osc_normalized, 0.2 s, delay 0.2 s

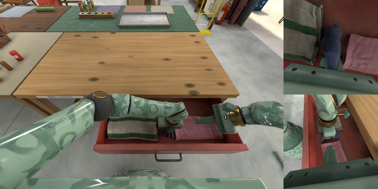R 359 -257 812, 15 68 -72, 98 -2 19, 0. L 369 -134 680, -1 2 -100, 0 -100 -2, 16. Base. Head 0 54. Camera 171 0 1286, 58 0 -81, 0 -100 0

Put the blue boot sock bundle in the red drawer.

[0.000, 0.000, 0.000, 0.000, 0.000, 0.000, 1.00, 0.002, 0.000, 0.020, 0.000, 0.000, 0.000, 0.13, 0.000, 0.000, 0.000, 0.000, 0.000]
